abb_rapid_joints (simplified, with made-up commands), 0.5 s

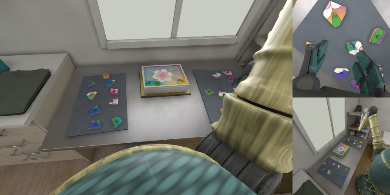R joints 161 27 -69 118 18 -31 7, 256 -771 927, 0 -1 -100, 100 -7 0, 68. Torso joints 586. Base. Head -32 50. Camera 114 -42 1430, 55 -34 -77, -52 -85 0
MoveAbsJ [160.5,27.3,-69.4,117.9,17.8,-31.1,7.4], v10, fine, tool0;
g_MoveTo 67.5;
Set_torso [586.1];
Set_base [0.0,0.0,0.0];
Set_head [-31.5,49.9];

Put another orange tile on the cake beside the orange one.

MoveAbsJ [157.4,32.3,-80.2,112.3,29.3,-35.4,-9.4], v300, fine, tool0;
Set_base [-0.1,0.0,0.0];
